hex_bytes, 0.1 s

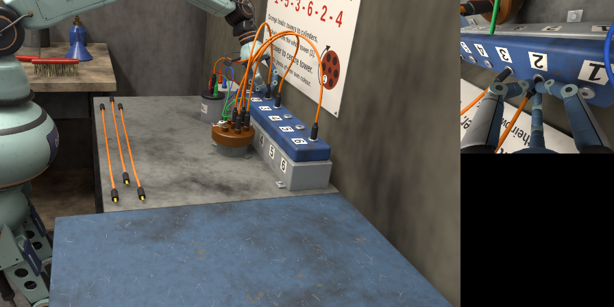R 145 407 1367, 40 84 -37, 32 26 91, 6, tips 0 -13 144, 4 3 141, -14 7 146. Base. Camera 552, 4 42 91, 100 -8 0

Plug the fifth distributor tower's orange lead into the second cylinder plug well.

7ED7F57D7800800800FFF80078D83485983484D76885B873800800800
